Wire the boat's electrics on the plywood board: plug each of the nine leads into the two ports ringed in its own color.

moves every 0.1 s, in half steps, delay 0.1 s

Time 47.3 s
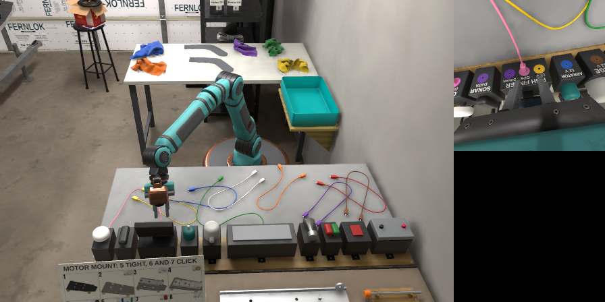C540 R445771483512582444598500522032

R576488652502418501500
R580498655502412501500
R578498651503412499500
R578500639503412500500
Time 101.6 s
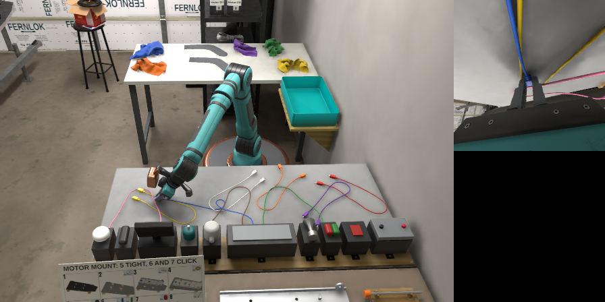C540 R429797523441581505492500400013

R548492498500500500500
R538484499
R520472498
R506446498500496500500
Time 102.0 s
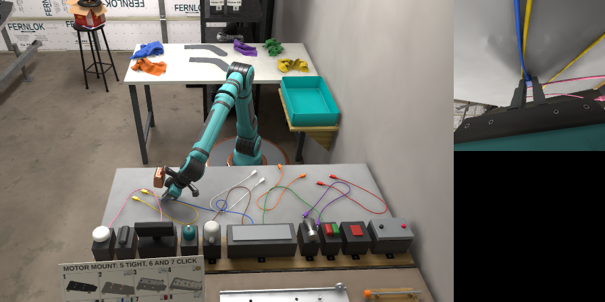C540 R436795523441581505492500400013

R507424493500490500500
R518414479500472500500
R530426462500454502500
R544452444500434502500
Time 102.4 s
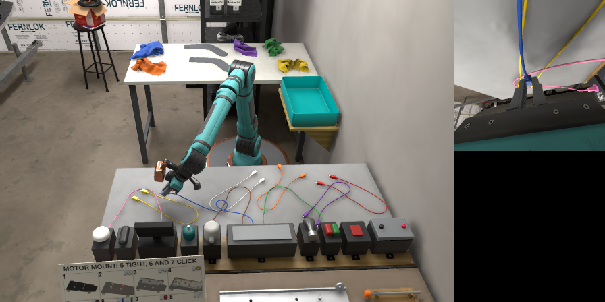C540 R438784521441581501499500400013

R553476432498420502500
R559492426498412500500
R561496425498410499500
R561496428498414499500
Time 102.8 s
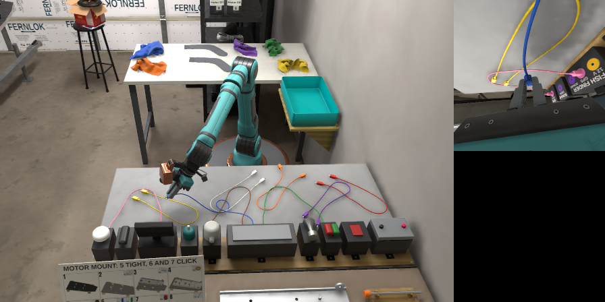C540 R448778507449581470551501414013

R560498432497418500500
R559498434497420500500
R559498436497420500500
R557500433499422498500
